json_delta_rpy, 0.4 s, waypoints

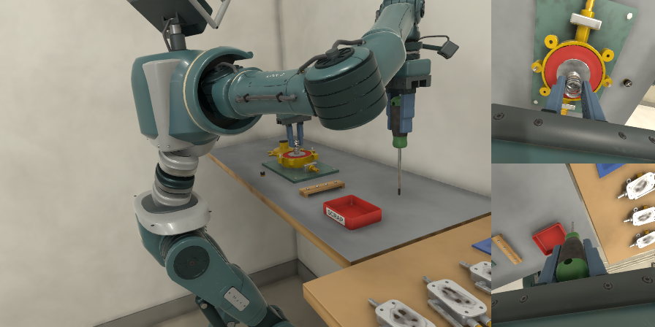R 319 -418 229, -2 -1 -100, -32 -95 2, 32. L 415 80 95, 0 -1 -100, -99 10 0, 25. Base. Camera -234 -866 380, 41 87 -29, 88 -45 -11

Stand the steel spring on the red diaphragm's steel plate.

{"right": {"position": {"x": 0.0, "y": 0.0, "z": 0.3}, "grip": 0.00}, "left": {"position": {"x": -0.3, "y": -0.2, "z": -9.4}, "grip": 0.20}}
